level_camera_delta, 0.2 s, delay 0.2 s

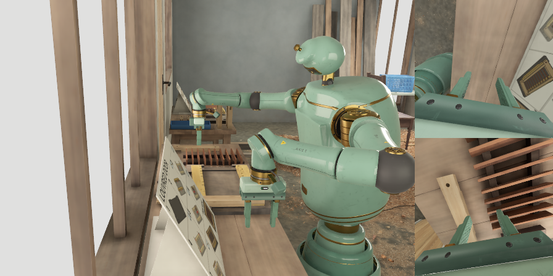R -30 481 1677, 1 100 0, 1 0 -100, 56. L 149 469 868, 0 100 0, -100 0 -7, 56. Base. Camera 553, 1 27 96, 100 -2 0

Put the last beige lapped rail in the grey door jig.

R486520567501501500500 L500500500
